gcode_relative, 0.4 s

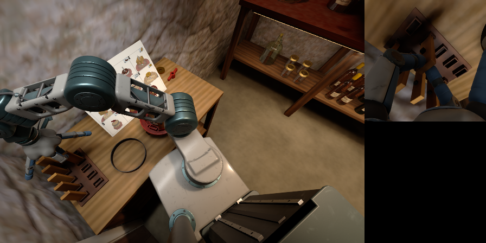R 395 454 135, -2 6 -100, -95 -30 1, 6, tips 0 -12 157, 120 0 142, 0 13 157, -120 0 141. Base. Camera -5 130 738, 40 -25 -88, -52 -85 0

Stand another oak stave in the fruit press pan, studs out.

G91 G1 X-0.2 Y0.2 Z5.9 A0.0 B0.0 C0.0 S0.0
M100 (thumb) 0.0 3.4 -2.7
M100 (index) -7.8 0.0 5.7
M100 (middle) 0.0 -5.8 -5.4
M100 (ring) 7.8 0.0 5.8
